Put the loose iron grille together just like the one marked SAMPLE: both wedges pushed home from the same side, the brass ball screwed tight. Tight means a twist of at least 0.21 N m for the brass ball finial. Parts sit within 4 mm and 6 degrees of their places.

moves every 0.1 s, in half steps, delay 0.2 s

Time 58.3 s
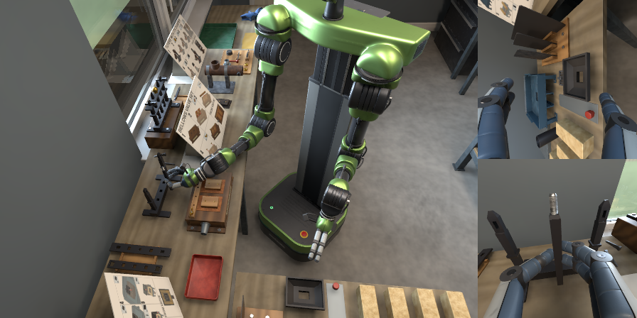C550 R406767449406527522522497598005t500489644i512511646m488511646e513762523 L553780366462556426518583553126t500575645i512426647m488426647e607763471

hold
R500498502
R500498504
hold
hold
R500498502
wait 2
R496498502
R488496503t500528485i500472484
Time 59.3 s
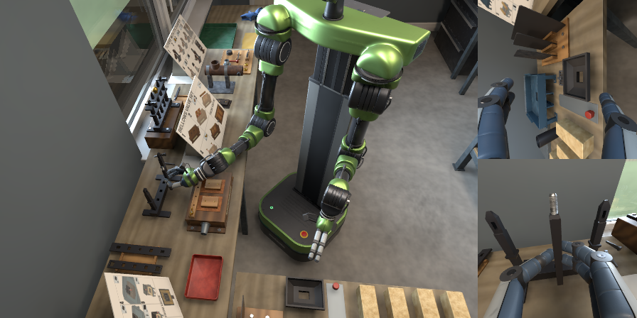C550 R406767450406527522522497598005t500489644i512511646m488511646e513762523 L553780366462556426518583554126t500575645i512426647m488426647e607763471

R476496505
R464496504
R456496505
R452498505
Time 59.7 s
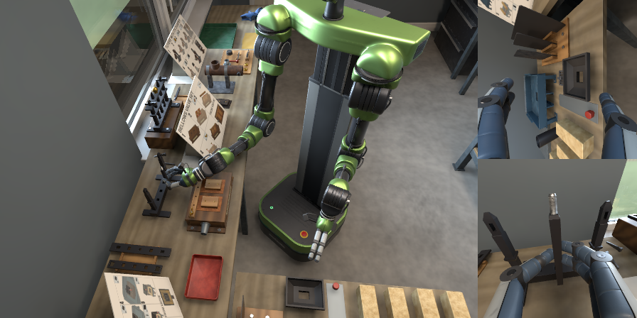C550 R404767450406527522522497598005t500488645i512511646m488511646e513762523 L553780366462556426518583554126t500575645i512426647m488426647e607763471

R456500507
R464502504
R478508504
R490510501500500500500
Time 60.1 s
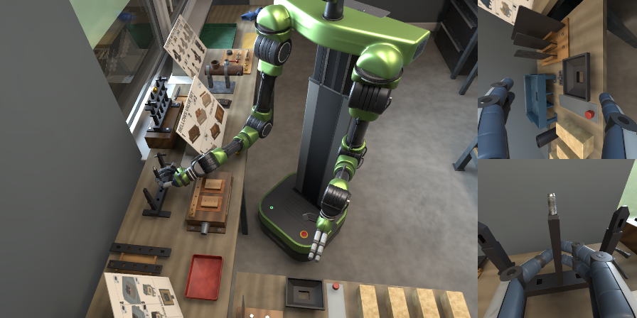C550 R396767450406527522522497598005t500488645i512511646m488511646e509761520 L553780366462556426518583554126t500575645i512426647m488426647e607763471

R498514502
R500514502
R502514502
R502510502
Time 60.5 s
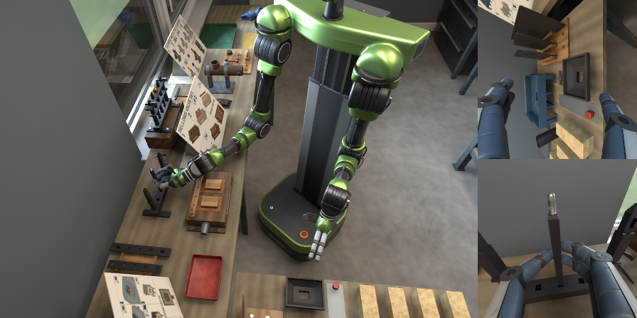C550 R393769451406527522522497598005t500488645i512511646m488511646e507761519 L553780366462556426518583553126t500575645i512426647m488426647e607763471

R502506502
R502504502
hold
hold
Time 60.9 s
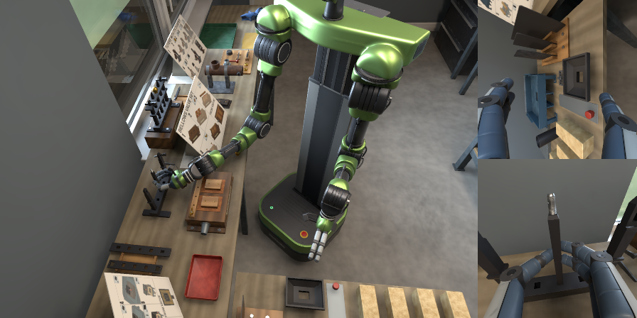C550 R393771451406527522522497598005t500488645i512511646m488511646e507761519 L553780366462556426518583554126t500575645i512426647m488426647e607763471

hold
R502502502
R502508502
R502514502
R502518500
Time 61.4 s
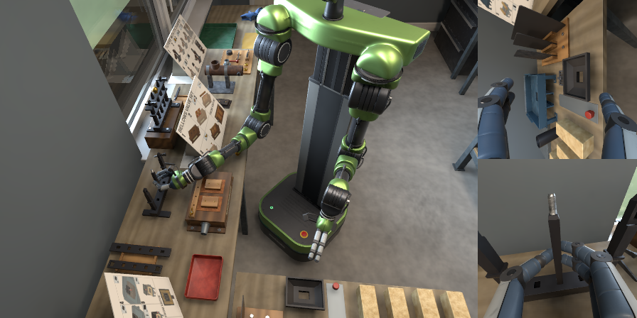C550 R393772451406527522522497598005t500488645i512511646m488510646e507761519 L553780366462556426518583554126t500575645i512426647m488426647e607763471

R502518500
R500514502
R500508502
hold
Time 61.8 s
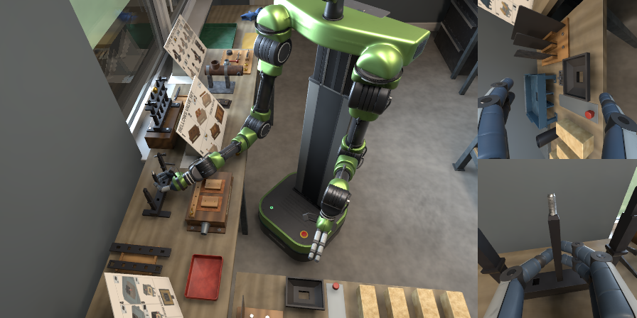C550 R393775451406527522522497598005t500488645i512511646m488510646e507761519 L553780366462556426518583554126t500575645i512426647m488426647e607763471

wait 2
R504498502t500515493i500485493m500486493
Rt500499500i500499500m500499500
R506498501t500499500i500501500m500501500
Rt500498500i500503500m500503500
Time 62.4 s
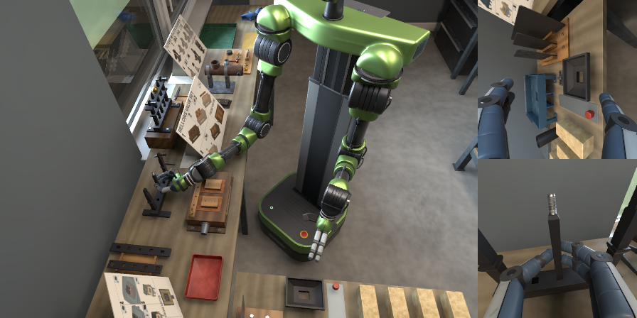C550 R392776451406527522522497598006t500488645i512511646m488511646e507761519 L553780366462556426518583553126t500575645i512426647m488426647e607763471

R508496499t500498500i500504500m500504500
R514498498t500496500i500505500m500505500
R528498497t500496500
R546496497m500503500
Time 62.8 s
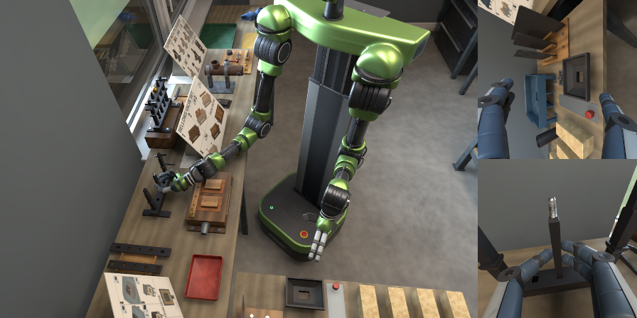C550 R393776451406527522522497598012t500485645i512514646m488514646e508761520 L553780366462556426518583553126t500575645i512426647m488426647e607763471

R568488501496500496500
R587476506489500493500
R603462521476500485500
R615450536463500478500
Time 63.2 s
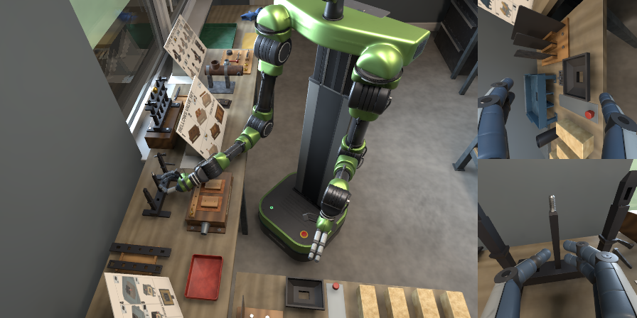C550 R400776450406528522522498598019t500481645i512517646m488517646e511762522 L553780366462556426518583554126t500575645i512426647m488426647e607763471

R624444551454500467500
R629444558447500458500
R628458564442500448500
R622478569441500440500
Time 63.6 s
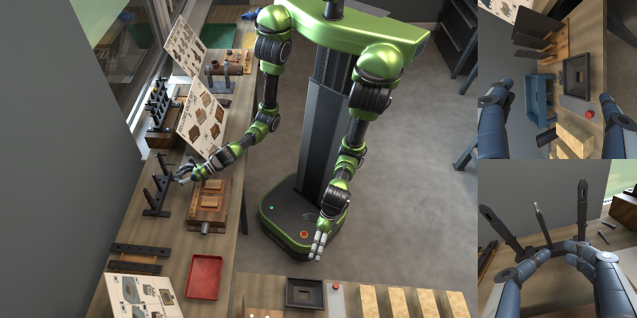C550 R420768455411543514522513597020t500481645i512518646m488518646e521764534 L553780366462556426518583553126t500575645i512426647m488426647e607763471

R611510576444504430500
R596536582449508423500
R577556594457514416500
R560564606465520415500
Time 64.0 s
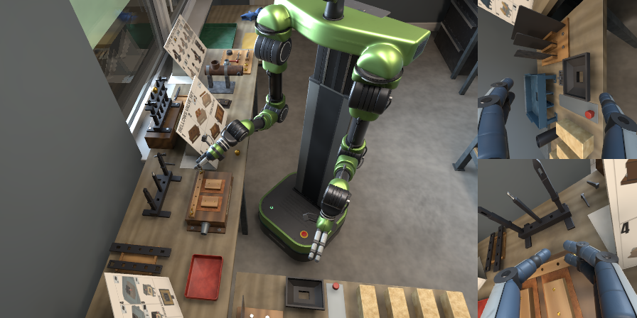C550 R442765466432573494531537588020t500481645i512518646m488518646e533763549 L553780366462556426518583553126t500575645i512426647m488426647e607763471

R545554620475522418500
R537538631482520428500
R532522641485520437500
R529514650488520449500
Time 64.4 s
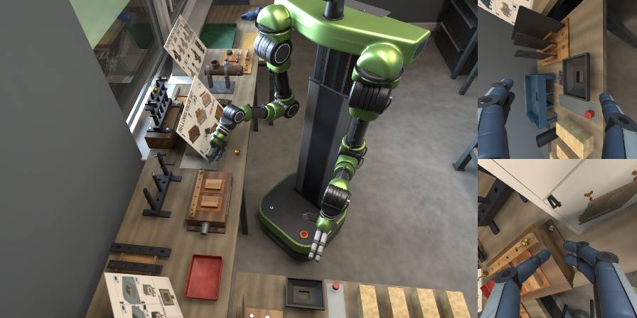C550 R454775484474594479558533574020t500481645i512518646m488518646e546761552 L553780366462556426518583553126t500575645i512426647m488426647e607763471

R527508654490522463500
R525504656493522475500
R525502658496524486500
R525502658499526492500
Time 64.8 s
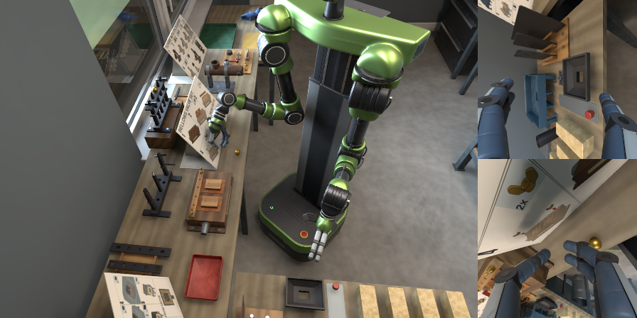C550 R460779509503596471575517564020t500481645i512518646m488518646e552760539 L553780366462556426518583553126t500575645i512426647m488426647e607763471

R525500658504530496500
R523496656506530497500
R523488656512532497500
R521482655516534498500
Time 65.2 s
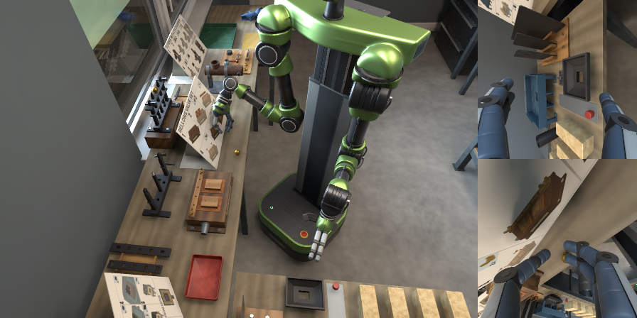C550 R464779537504595468585514550020t500481645i512518646m488518646e548761526 L553780366462556426518583553126t500575645i512426647m488426647e607763471

R517476655520534498500
R511474654522536498500
R495472652524536495500
R476472648521536494500
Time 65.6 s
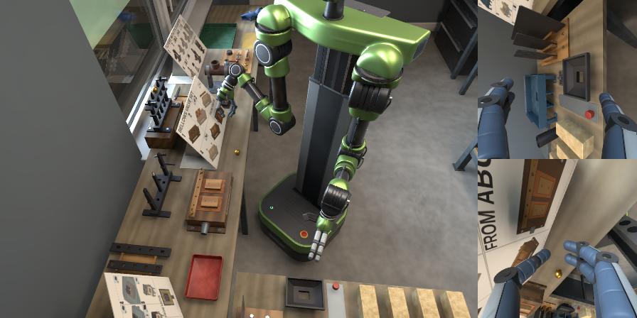C550 R468776563498596474594511533020t500481645i512518646m488518646e536763526 L553780366462556426518583553126t500575645i512426647m488426647e607763471

R451474640519534492500
R428476631517532492500
R404486615513526491500
R386496601509522491500
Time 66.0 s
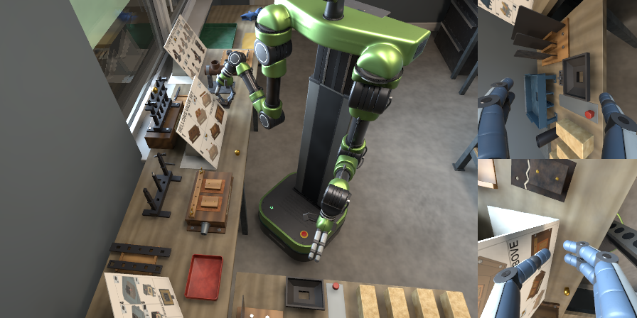C550 R464771589496599486599506513020t500481645i512518646m488518646e524764540 L553780366462556426518583553126t500575645i512426647m488426647e607763471

R379508586503518492500
R377514574499514494500
R389524567496512498500
R402532561490510501500
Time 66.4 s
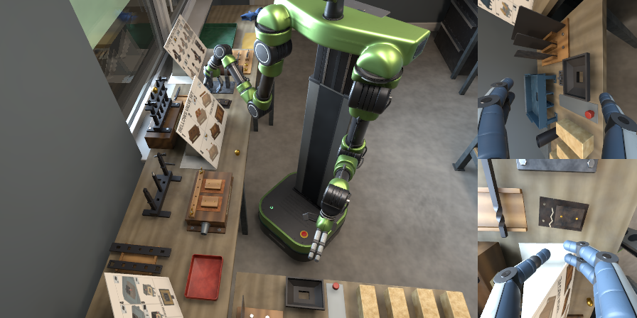C550 R446771608501600490600499499020t500481645i512518646m488518646e510761557 L553780366462556426518583553126t500575645i512426647m488426647e607763471

R418538555486510504500
R427540552485508506500
R433542550485508506500
R441538547485506506500
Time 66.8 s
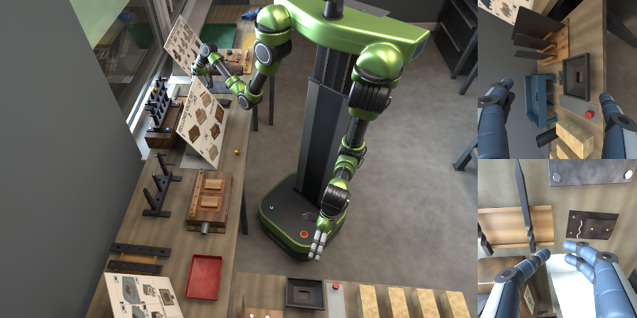C550 R428776618501599484600498493020t500481645i512518646m488518646e498756568 L553780366462556426518583553126t500575645i512426647m488426647e607763471

R454530535489506505500
R468520524492504505500
R483510512
R492502505
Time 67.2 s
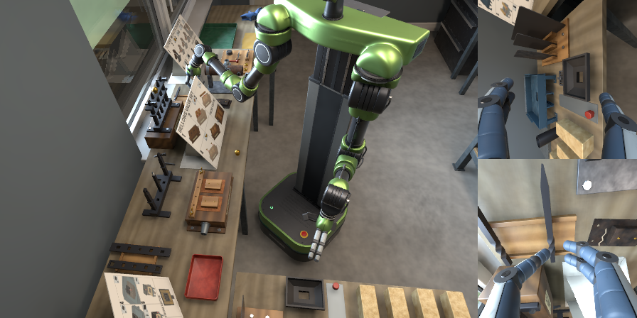C550 R417783626498596474599499490020t500481645i512518646m488518646e492750576 L553780366462556426518583553126t500575645i512426647m488426647e607763471

hold
hold
hold
hold
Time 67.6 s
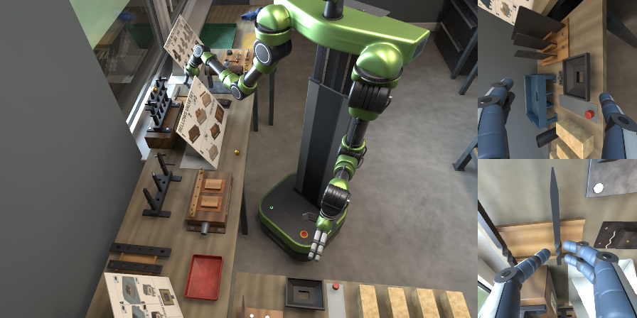C550 R415784627497596472599500489020t500481645i512518646m488518646e490749578 L553780366462556426518583553126t500575645i512426647m488426647e607763471

hold
hold
R502498498
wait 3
R504508498500502500500
R504518498
R504534496500504500500
R504544496500504500500
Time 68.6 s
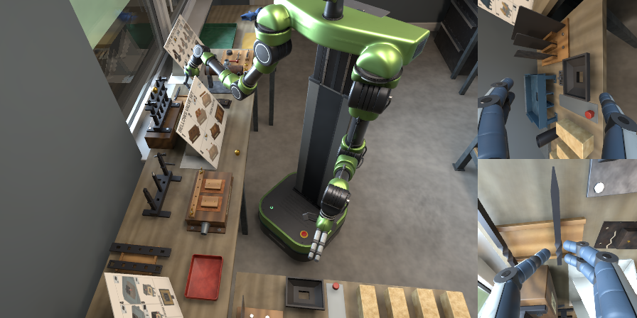C550 R415785627496596473599500488020t500481645i512518646m488518646e490749577 L553780366462556426518583553126t500575645i512426647m488426647e607763471

R504548496500504500500
R504542498
R504530498
R502518500
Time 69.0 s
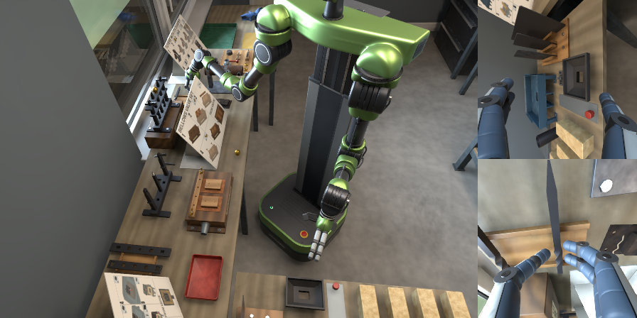C550 R415792627496596473599500486020t500481645i512518646m488518646e492750576 L553780366462556426518583553126t500575645i512426647m488426647e607763471

R502508500
R502502500
hold
hold
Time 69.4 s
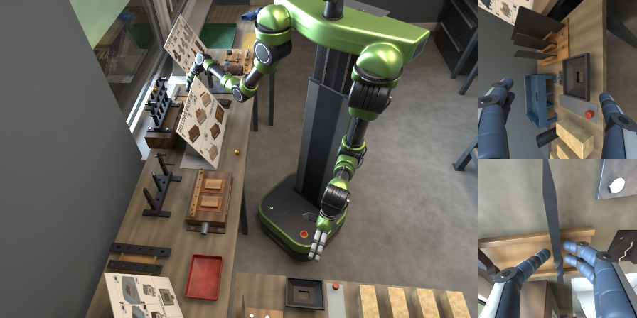C550 R415797627496596473599500486020t500481645i512518646m488518646e492751575 L553780366462556426518583553126t500575645i512426647m488426647e607763471

R502500500t500505500i500496500m500495500
R502504500
Ri500496500
Rt500505500i500496500m500495500
Rt500505500i500496500m500501500
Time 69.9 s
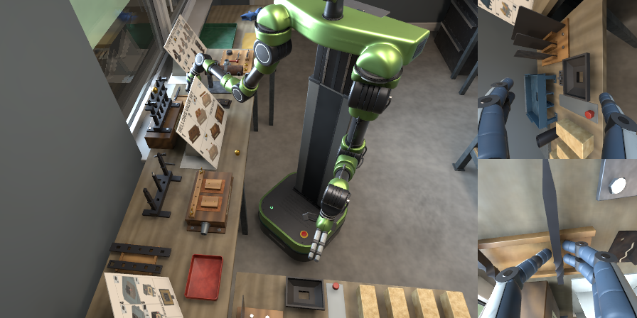C550 R415797627496596473599500486014t500484645i512515646m488515647e492751575 L553780366462556426518583553126t500575645i512426647m488426647e607763471

R502498500t500499500i500496500
R502496500t500506498i500496499m500494498
R502492500t500518491i500487494m500483494
R502482500t500530483i500478489m500475489
R502470500t500532479i500475486m500473486
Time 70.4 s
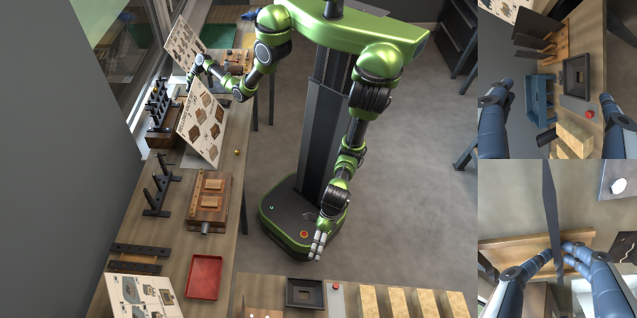C550 R415797627496596473599500486011t500486646i512512647m488515647e492751575 L553780366462556426518583553126t500575645i512426647m488426647e607763471

R502452500t500531480i500475486
R504438500502500502500t500529481i500474486
R508418497507502511500t500529482
R511404495513504525500m500473486
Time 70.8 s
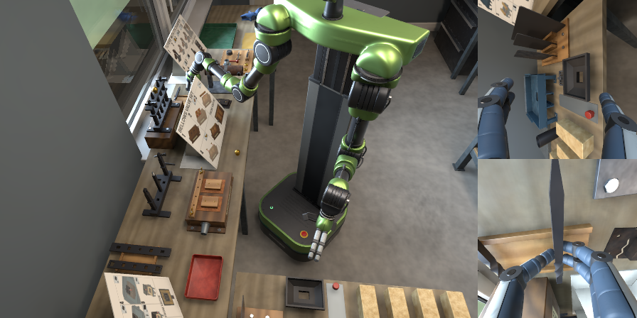C550 R415793627496596473599500486006t500490644i512512646m488513647e492750575 L553780366462556426518583553126t500575645i512426647m488426647e607763471

R519388492523506546500
R527374489533508565500
R536370482541510578500
R538372478544510586500
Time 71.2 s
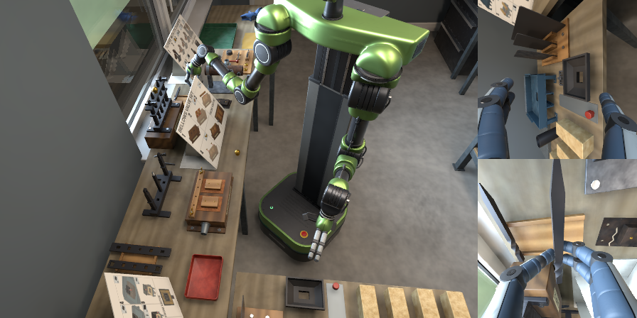C550 R416778626482596480598515484006t500490644i512512646m488513647e496753572 L553780366462556426518583553126t500575645i512426647m488426647e607763471

R539380472544514588500t500528483
R539388470544516588500
R538394460542518586500
R537396450537518582500
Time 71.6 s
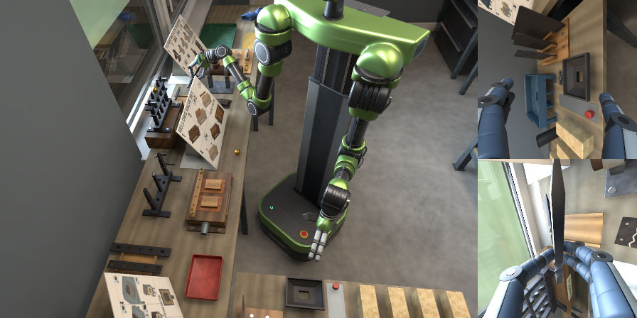C550 R421755623437578506577563489006t500490644i512512646m488513647e513762555 L553780366462556426518583553126t500575645i512426647m488426647e607763471

R533398434532516573500
R525400417527514563500
R515410398524510552500
R503420383519504542500
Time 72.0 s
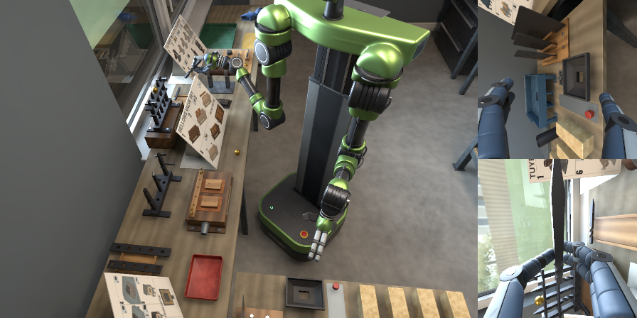C550 R426735615410535527537593502006t500490644i512512646m488513647e528764534 L553780366462556426518583553126t500575645i512426647m488426647e607763471

R490438372517496528500
R477454364514488519500
R468468359515484510500
R464476355515480506500t500527484i500473485m500472485
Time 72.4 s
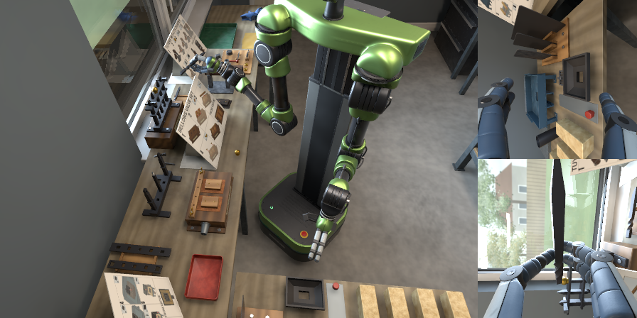C550 R427720595406506533511598514006t500490644i512512646m488513647e541762523 L553780366462556426518583553126t500575645i512426647m488426647e607763471

R464482353517476504500
R465486351518470502500
R469490350522466498500
R471494350524464495500
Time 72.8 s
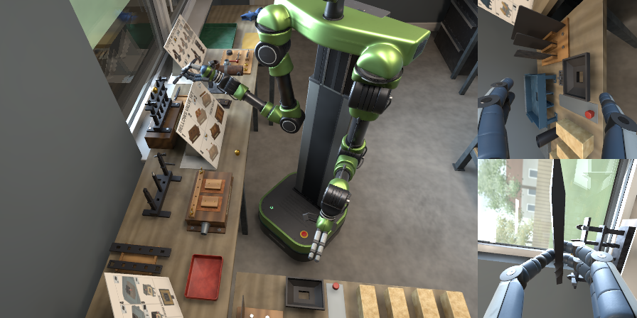C550 R421715569403499523504597523006t500490644i512512646m488513647e550760527 L553780366462556426518583553126t500575645i512426647m488426647e607763471

R475498350526462495500
R481502349528462495500
R494508350530462495500
R506516350530464495500
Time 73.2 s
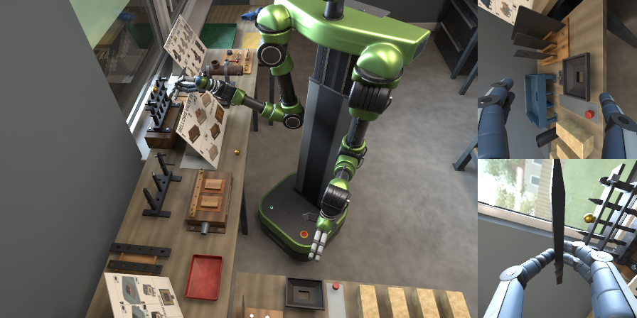C550 R416714542400499503500593537006t500490644i512512646m488513647e551760534 L553780366462556426518583553126t500575645i512426647m488426647e607763471

R520524353532464495500
R530530354532466495500
R539538359536468494500
R546548366538470494500
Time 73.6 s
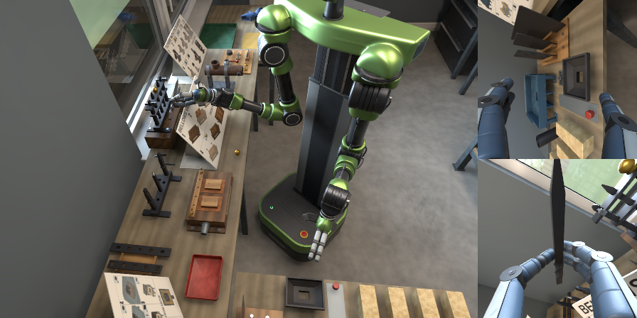C550 R416716515402503482493585552006t500490644i512512646m488513647e550761540 L553780366462556426518583553126t500575645i512426647m488426647e607763471

R553562381541474491500
R547558414533482492500t500527485i500472484
R529536457521490494500
R513514487
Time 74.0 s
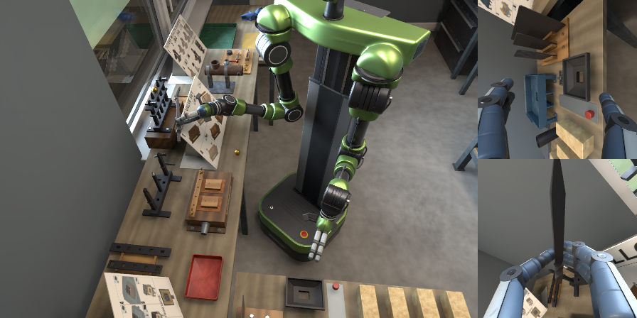C550 R424724490406512467486572568006t500490644i512512646m488513647e550761547 L553780366462556426518583553126t500575645i512426647m488426647e607763471

hold
hold
R500500502
R500500500
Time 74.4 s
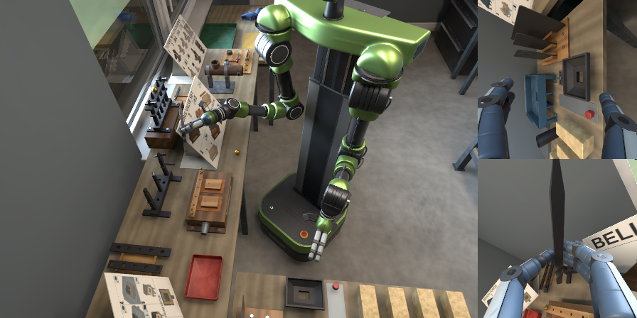C550 R428729485408518464484566573006t500490644i512512646m488513647e551760549 L553780366462556426518583553126t500575645i512426647m488426647e607763471

R499508492506500497500
R496518478515500494500
R487536459529500489500
R478554442541502485500t500526486m500471484
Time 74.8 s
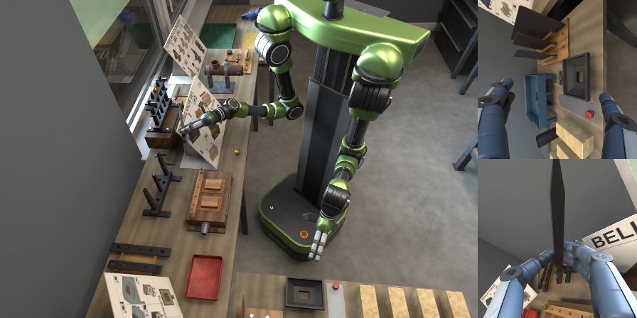C550 R427730484408519465485565575006t500490644i512512646m488513647e550760549 L553780366462556426518583553126t500575645i512426647m488426647e607763471

R465572433553510484500
R452586433559518485500
R443596440562526493500
R436602445563532501500
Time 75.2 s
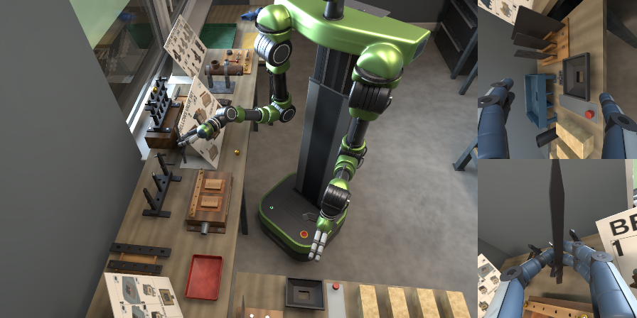C550 R423741473410535474492544589006t500489644i512512646m488513647e540763548 L553780366462556426518583553126t500575645i512426647m488426647e607763471

R438598452559534508500
R445588458552534512500
R460566470540526512500
R476542481527518509500
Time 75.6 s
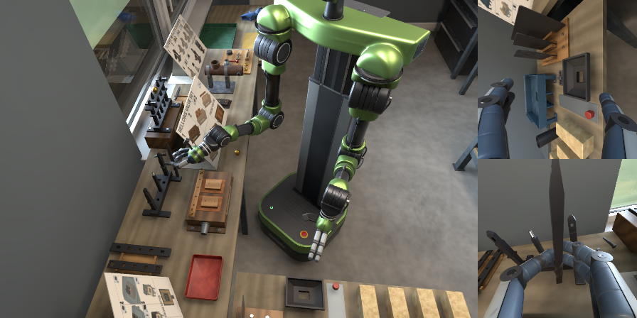C550 R411759464408538506510509599006t500489644i512512646m488513647e525764538 L553780366462556426518583554126t500575645i512426647m488426647e607763471

R489520491515510504500
R496508498506504503500
hold
hold
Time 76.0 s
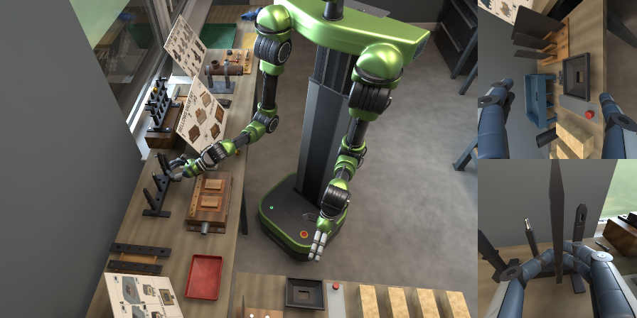C550 R407767461407531522521494598006t500489644i512512646m488512647e518764530 L553780366462556426518583554126t500575645i512426647m488426647e607763471

hold
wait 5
R496498504
R490498505500500498500
R476496505
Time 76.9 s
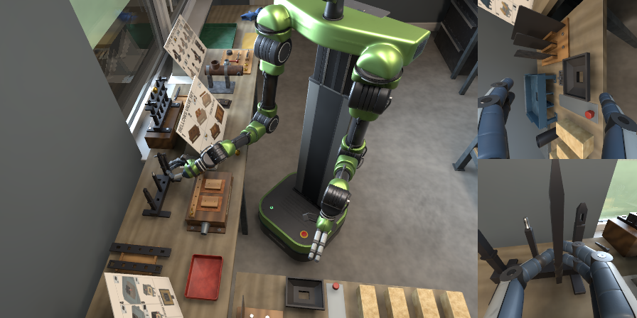C550 R406767461407530522521494598006t500489644i512512646m488512647e518764530 L553780366462556426518583553126t500575645i512426647m488426647e607763471

R466496506500500496500
R456496507500500496500
R453498509498500496500
R458500507498500496500
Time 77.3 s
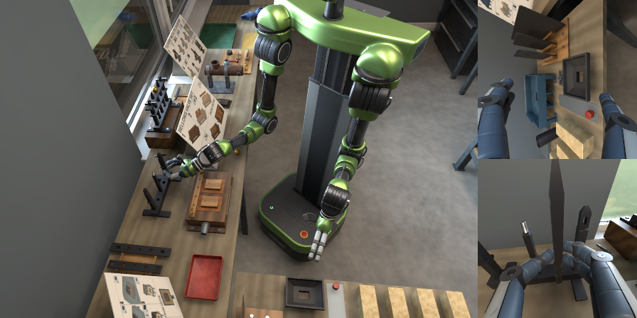C550 R402767462408532522521493598006t500489644i512512646m488512647e516763529 L553780366462556426518583553126t500575645i512426647m488426647e607763471

R469504507
R480506504500500498500
R492512503
R498512500
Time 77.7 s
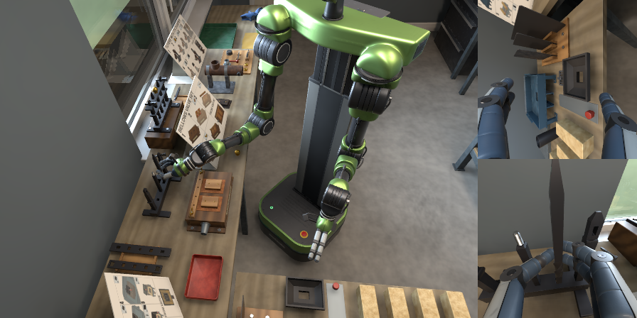C550 R395768463408534522521494598006t500489644i512512646m488512647e512763526 L553780366462556426518583553126t500575645i512426647m488426647e607763471

R502514502
R502512502
R502512502
R502512502
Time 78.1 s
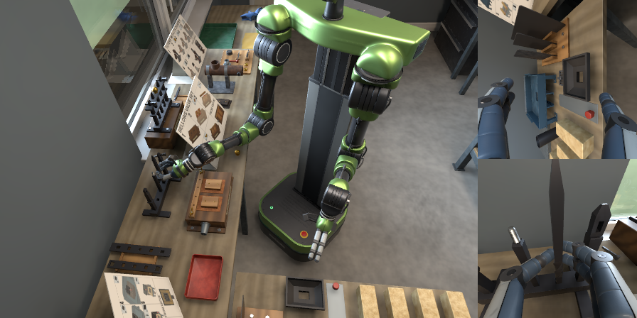C550 R394770463408534522521494598006t500489644i512512646m488512647e511762526 L553780366462556426518583553126t500575645i512426647m488426647e607763471

R502512502
Rt500526487i500472483m500471483
hold
hold
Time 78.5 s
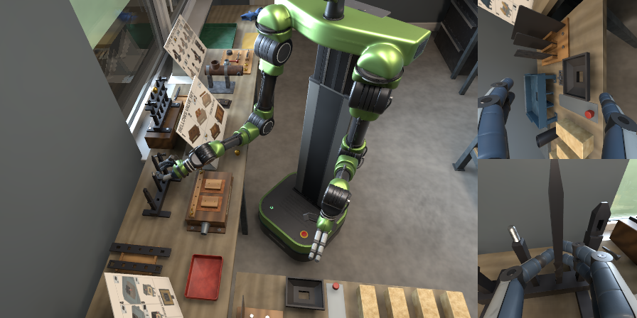C550 R394770463408533522521494598006t500489644i512512646m488513647e511762526 L554780366462556426518583553126t500575645i512426647m488426647e607763471

R502510502
R502504502
R502496502t500528485i500474485m500473485
R504488504
